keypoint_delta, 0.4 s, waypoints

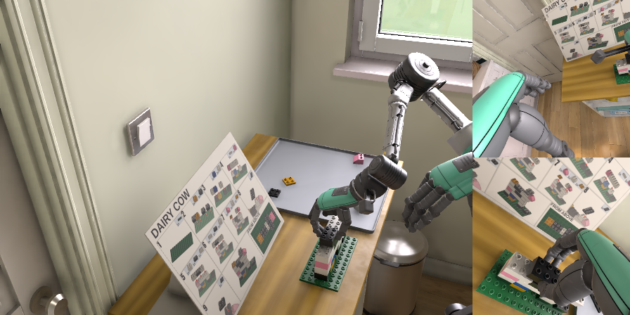R 183 801 895, -4 100 1, -91 -4 42, 27, tips 15 24 124, 23 66 125, 6 66 125, -10 43 56, -22 42 51. L 329 563 663, 0 100 0, 100 0 2, 96, tips 15 12 123, 21 -106 124, 4 -106 125, -13 -107 122, -28 -104 102. Base. Camera 909, -2 54 84, 100 5 0

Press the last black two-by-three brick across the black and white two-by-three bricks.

R501503500486499506512500494t501512497i499493498m500494498r500500500l500500500 L500500500 B500500500
